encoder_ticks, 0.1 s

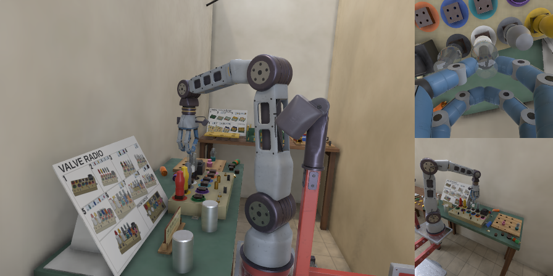R joints 36 0 104 0 75 -111, 656 -248 176, 0 0 -100, 26 97 0, 16, tips 18 -13 145, 18 19 146, -18 5 142, -18 -4 142. Torso joints 217. Base. Camera 403 830 426, 15 -97 -18, -99 -16 4
2462,2052,3234,2048,2903,781,16,18,-13,145,18,19,146,-18,5,142,-18,-4,142,217,0,0,2048

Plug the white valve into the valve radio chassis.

2461,2055,3256,2047,2878,781,1,18,24,119,18,-34,104,-18,-36,106,-18,36,107,217,0,0,2048
